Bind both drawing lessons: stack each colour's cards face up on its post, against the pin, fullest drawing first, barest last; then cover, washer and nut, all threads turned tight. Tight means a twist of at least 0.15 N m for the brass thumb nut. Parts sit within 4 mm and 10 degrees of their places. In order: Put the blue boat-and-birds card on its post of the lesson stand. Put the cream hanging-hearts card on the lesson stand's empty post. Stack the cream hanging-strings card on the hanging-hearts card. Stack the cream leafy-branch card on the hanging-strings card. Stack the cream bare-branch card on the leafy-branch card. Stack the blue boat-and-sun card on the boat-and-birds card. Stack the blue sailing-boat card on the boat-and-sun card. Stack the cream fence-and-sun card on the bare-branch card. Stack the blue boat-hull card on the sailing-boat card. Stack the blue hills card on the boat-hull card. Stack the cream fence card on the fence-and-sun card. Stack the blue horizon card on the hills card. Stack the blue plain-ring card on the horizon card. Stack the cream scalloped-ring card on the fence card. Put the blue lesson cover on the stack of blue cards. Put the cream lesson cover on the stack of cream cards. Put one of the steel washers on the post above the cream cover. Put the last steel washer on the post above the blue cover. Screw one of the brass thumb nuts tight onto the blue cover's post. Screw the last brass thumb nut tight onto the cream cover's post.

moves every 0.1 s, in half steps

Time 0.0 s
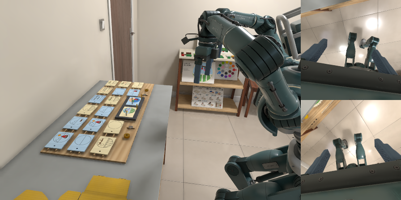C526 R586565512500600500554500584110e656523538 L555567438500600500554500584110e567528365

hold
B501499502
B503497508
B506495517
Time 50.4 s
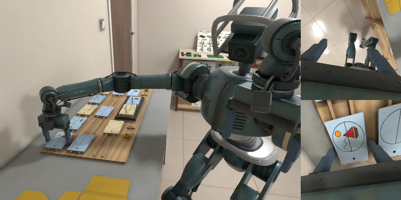C526 R405638420500600499599500489083e470581458 L556567328500600500438500579110e629528316

hold
R500500500500500500460
R500500500500500500460
R500500500500500500460
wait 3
R500500500500500500460
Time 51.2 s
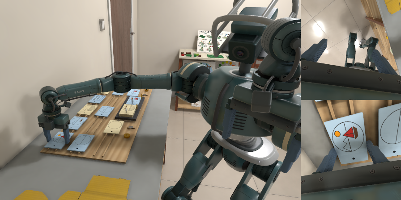C526 R405638420500600499599500489073e470581458 L556567328500600500438500579110e629528316

R500500500500500500490
R500490500500500500490
R500470500500500500490
R509452512
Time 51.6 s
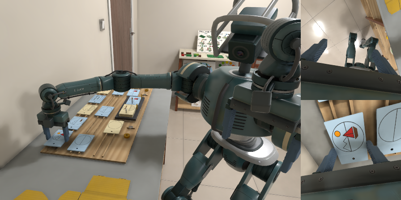C526 R405634420500600499599500489073e470580458 L556567328500600500438500579110e629528316

R525438533
R540440556
R552454572
R559470580501498497500
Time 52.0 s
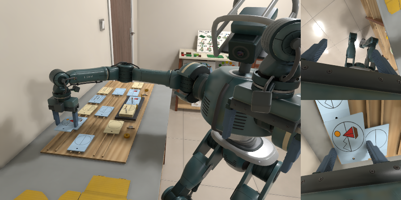C526 R414622433499600499599501489073e471576478 L556567328500600500438500579110e629528316

R563480584
R563486585
R562490588
R562492588
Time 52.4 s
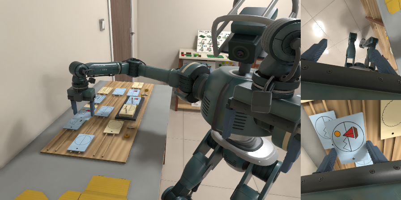C526 R427619451499600500599501489073e479576500 L556567329500600500438500579110e629528316

R563496585
R563498585
R561500586
R562502588
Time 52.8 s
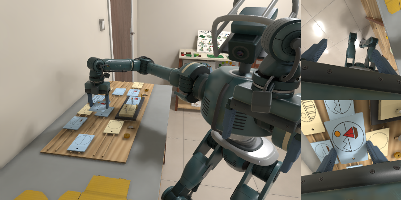C526 R441619469499600500599501489073e493578518 L556567328500600500438500579110e629528316

R564502587499498498500e578512567
R563500585e579518558 Le499502503
R561500586e583520551
R559502585
